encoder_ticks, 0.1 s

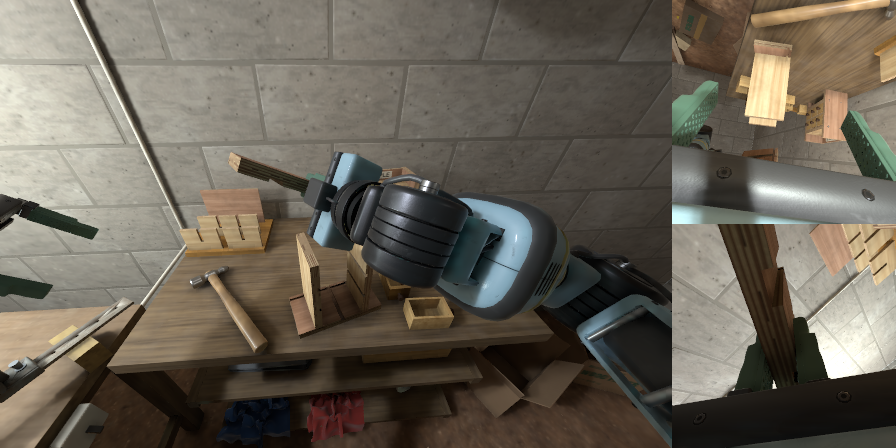R joints 104 24 -63 127 20 -81 2, 533 8 1176, 88 43 -19, -36 37 -86, 18. L joints 88 75 -35 98 121 -89 -51, 473 373 1106, 20 -67 -71, 97 23 5, 110. Torso joints 408. Base. Head -4 35. Camera 201 -6 1332, 82 -6 -57, -7 -100 0
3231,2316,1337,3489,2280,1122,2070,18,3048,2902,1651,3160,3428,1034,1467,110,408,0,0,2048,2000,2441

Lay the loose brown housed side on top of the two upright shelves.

3239,2354,1301,3519,2239,1120,2019,0,3055,2897,1647,3144,3430,1010,1480,110,408,0,0,2048,2002,2441
